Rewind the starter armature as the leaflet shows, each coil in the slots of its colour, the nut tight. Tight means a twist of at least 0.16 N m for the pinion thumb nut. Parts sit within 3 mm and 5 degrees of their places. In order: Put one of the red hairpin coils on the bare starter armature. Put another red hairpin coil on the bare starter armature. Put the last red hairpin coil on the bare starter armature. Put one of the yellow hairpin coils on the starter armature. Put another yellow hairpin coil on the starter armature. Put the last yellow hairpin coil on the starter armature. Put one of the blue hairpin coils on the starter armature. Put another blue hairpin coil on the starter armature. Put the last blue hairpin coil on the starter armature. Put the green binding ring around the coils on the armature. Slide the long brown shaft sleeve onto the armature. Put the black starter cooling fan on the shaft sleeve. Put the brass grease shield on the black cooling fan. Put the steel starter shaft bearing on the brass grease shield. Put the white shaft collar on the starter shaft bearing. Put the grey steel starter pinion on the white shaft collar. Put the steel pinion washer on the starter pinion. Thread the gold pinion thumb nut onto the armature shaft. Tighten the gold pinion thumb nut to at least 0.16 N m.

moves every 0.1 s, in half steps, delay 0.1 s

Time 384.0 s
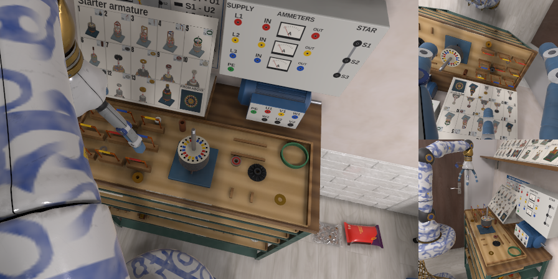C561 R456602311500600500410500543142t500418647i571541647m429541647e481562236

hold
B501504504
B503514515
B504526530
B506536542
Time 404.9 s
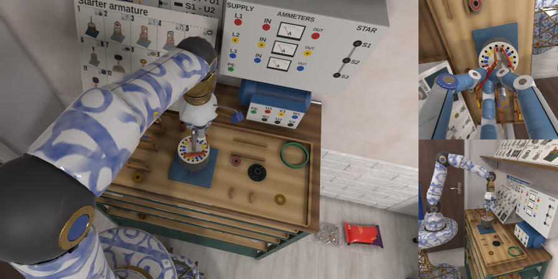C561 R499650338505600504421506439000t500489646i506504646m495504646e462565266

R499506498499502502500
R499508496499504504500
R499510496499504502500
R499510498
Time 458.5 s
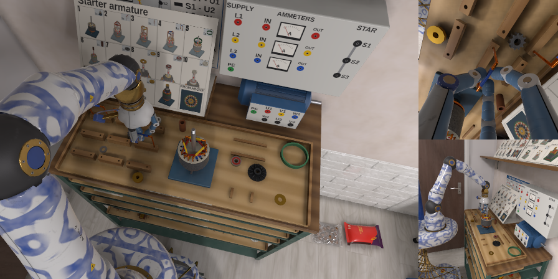C561 R458675350500600500522500598007t500490648i510507647m490506647e444571281

Rt500499499i495496500m499500499
Ri494496499
Rt500507497i495497496m505496497
Rt500514494i490493492m513492493
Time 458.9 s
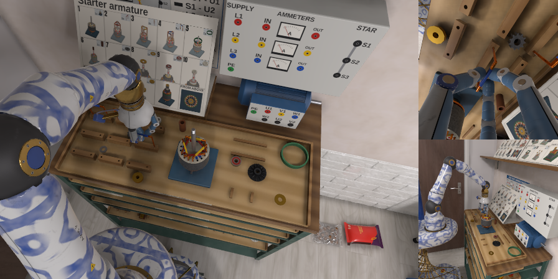C561 R458675350500600500522500598004t500488647i506505647m491506646e444571281

Rt500518491i485490488m518489489
Rt500517491i485488488m516489489
R500498500
R500492500t500515492
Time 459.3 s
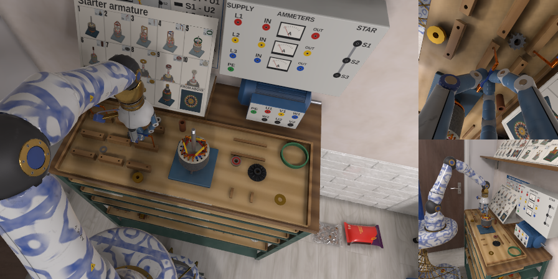C561 R458675350500600500522500598000t500491646i505505646m494505645e444571281

R500486500
R500482500t500515491i484489488m516489489
R500484500
R500490500
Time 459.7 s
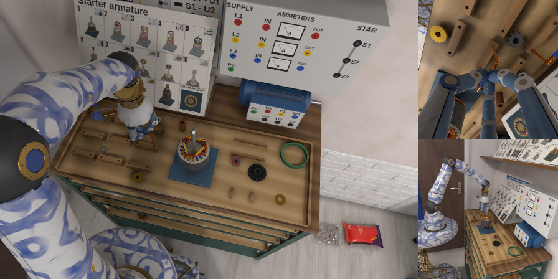C561 R458672350500600500522500598000t500491646i505505646m494505645e444571279

hold
hold
hold
R500478500
R502454499502498499500
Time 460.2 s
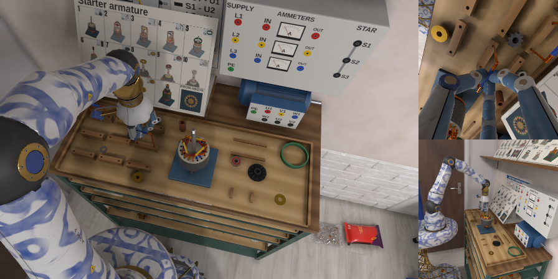C561 R458670350500600500522500598000t500491646i505505646m494505645e444570279

R506430498502490499500
R510418497500476500500
R528416490498448499500
R547420483498422499500
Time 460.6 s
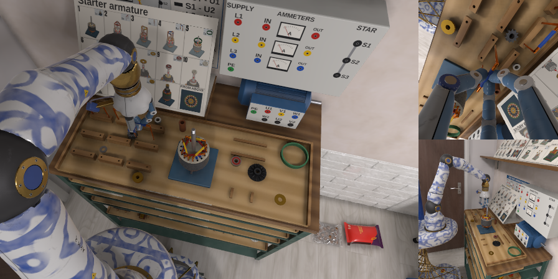C561 R459656349500600501509499600000t500491646i505505646m494505645e448567272

R559430480499406498500
R561440480499398498500
R563448479498398499500
R565452479497398497500
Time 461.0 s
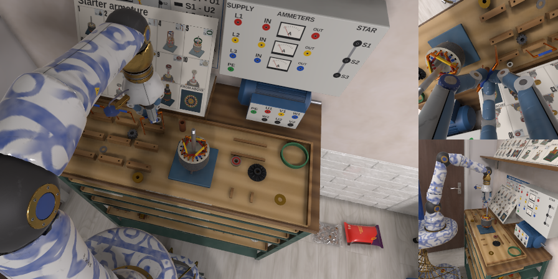C561 R471642345501600501445500583000t500491646i505505646m494505645e454564266

R572454475497398497500
R576458474497402497500
R582474472498416499500
R580494474498436499500
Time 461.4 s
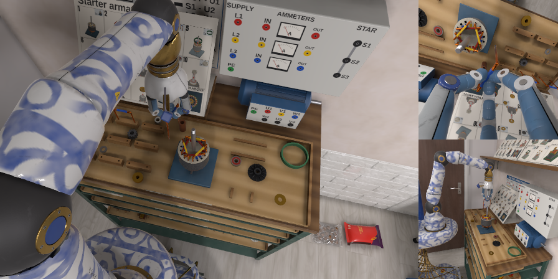C561 R487633339502600501404502527000t500491646i505505646m494505645e458564263

R569530478498464499500
R553560482
R530564490
R511548495e495502512
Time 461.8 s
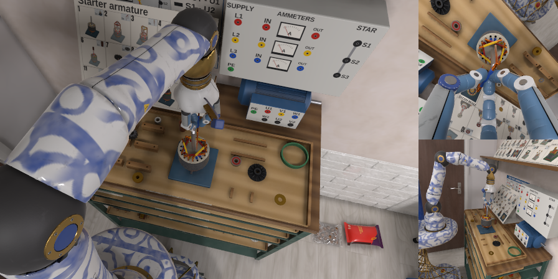C561 R500640335503600500400503505000t500491646i505505646m494505645e460564265

R502526499
hold
hold
hold
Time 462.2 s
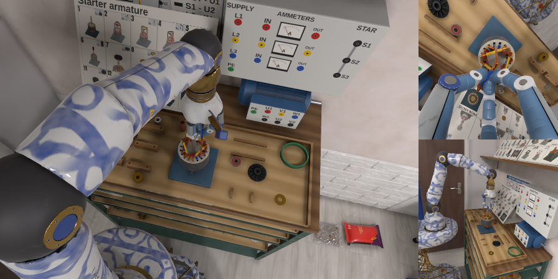C561 R501645335503600500400503505000t500491646i505505646m494505645e460564266

R500500500
R499504498501500498500
R499508498503500497500
R498510499503500497500
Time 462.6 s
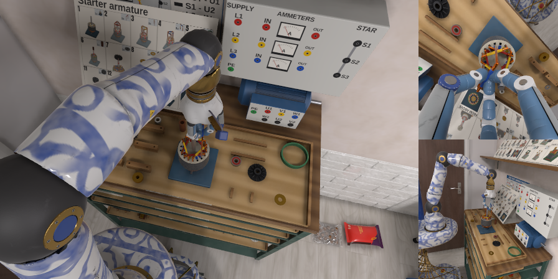C561 R501646334504600501400504505000t500491646i505505646m494505645e459564265

R500512500
R500512500
R500512500
R500510500
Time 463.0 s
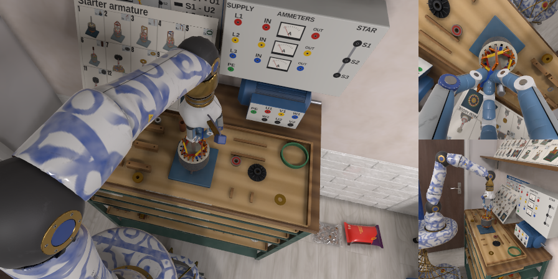C561 R501648334505600502400505505000t500491646i505505646m494505645e459564265

R500508500
hold
R500502500
hold
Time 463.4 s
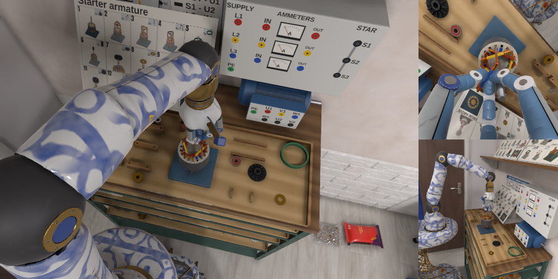C561 R501650335505600502400505505000t500491646i505505646m494505645e459564265

hold
hold
R500514500
R500528500
R500536500501500504500
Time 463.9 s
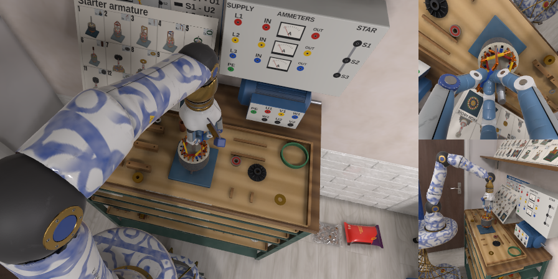C561 R501653335505600501400505505000t500491646i505505646m494505645e459565267

R500536500502500506500
R499534498
R500528500
R500518500
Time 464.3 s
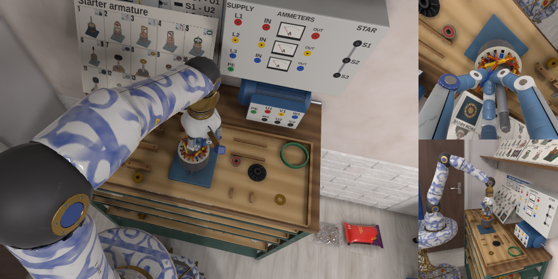C561 R501660335502600502400502505000t500491646i505505646m494505645e460566270

R500510500t500511494i488491491m512492492
Rt500504498i496497497m504497497
Rt500499500i501500500m499500500
Rt500499500i501500500m499500500
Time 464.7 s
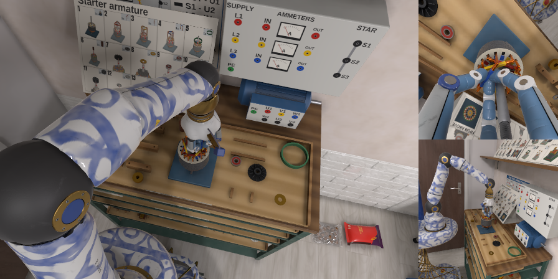C561 R500661335502600502400502505003t500490646i506506646m493506646e460566270

Rt500498500i501500500m499500500
Rt500498500i502501500m498501500
Rt500494500i506503500m495502500
Rt500493500i508503500m493502500
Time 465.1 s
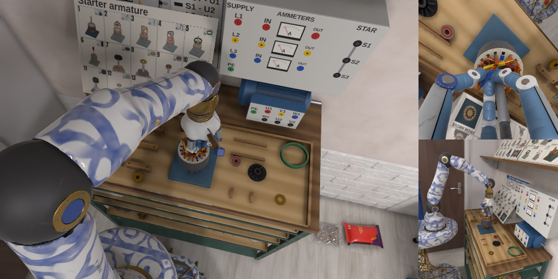C561 R500661335502600502400502505008t500488646i509508646m491507646e460566270

Rt500493501i506501500m494502501
Rt500495501m497501501
Rm499500501
Rt500497501
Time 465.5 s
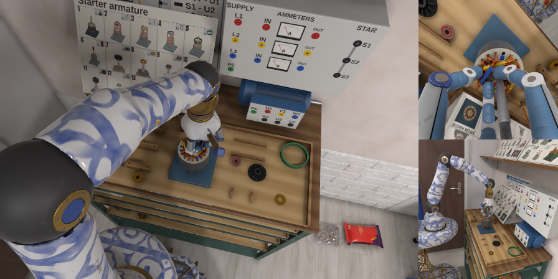C561 R500661335502600502400502505019t500481647i514509646m485509646e460566270

Rt500501500
Rt500503500
hold
R500496500t500497500i504502501m497502500
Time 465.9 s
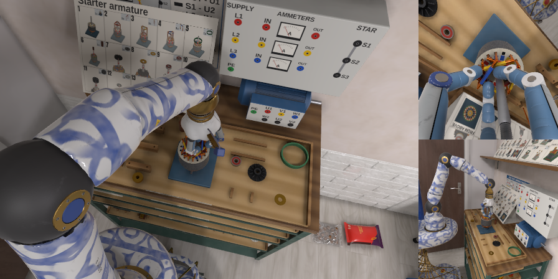C561 R500661335502600502400502505018t500483647i514509646m485509647e460566270

R500478500t500495500i505503501m495503500
R500452500t500495500
R492420500i503501500
R481398505
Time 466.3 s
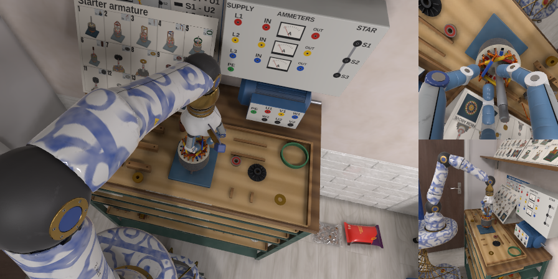C561 R500652335502600502400502505029t500477647i519511647m481511647e460564266

R454400514498504501500
R426422524498512501500
R400460537499534502500
R388494546499562502500
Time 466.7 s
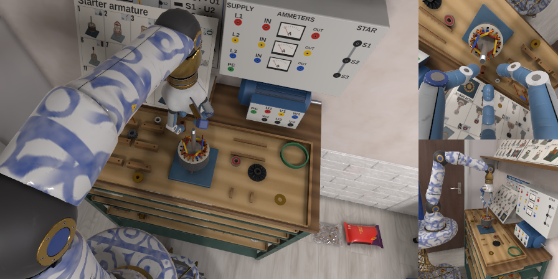C561 R486636340502600502401502517030t500477647i520511647m480512647e458563262

R390524554499584502500
R395542555501596504500
R403550555501602504500e458520551
R410554557501604504500e451526557
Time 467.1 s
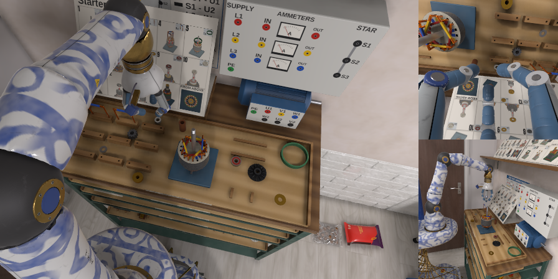C561 R462644352501600500440501580030t500477647i520511647m480512647e451566272

R413560563501604502500e446534562
R418566563501600502500
R423568562502588501500
R434566557502574501500
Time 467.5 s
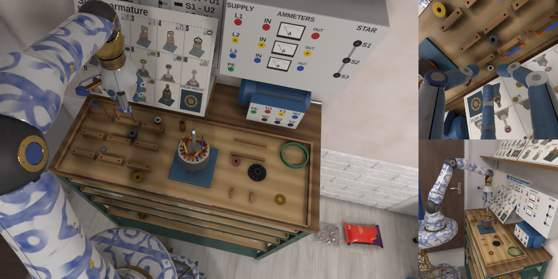C561 R447656364501600499496501600030t500477647i520511647m480512647e439575285

R456554543501550502500
R474540528501530502500
R489522513502514501500
hold
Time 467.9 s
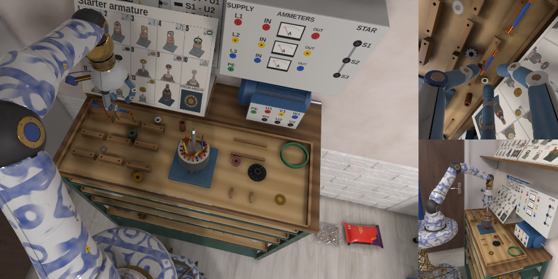C561 R440665371500600500522500597030t500477647i520511647m480512647e434581293

hold
hold
R503514503
R503530505t500501500i499500500m501499500
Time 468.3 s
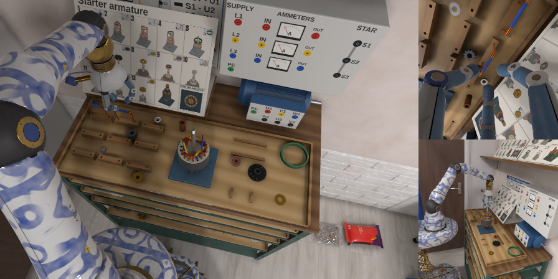C561 R440666371500600500522500598030t500477647i520511647m480512647e434581293

R501538504t500504499i494497498m505497498
R501536502t500503500i498499500m502499500
R500530500t500505500i496498500m504498500
R500522500m503498501
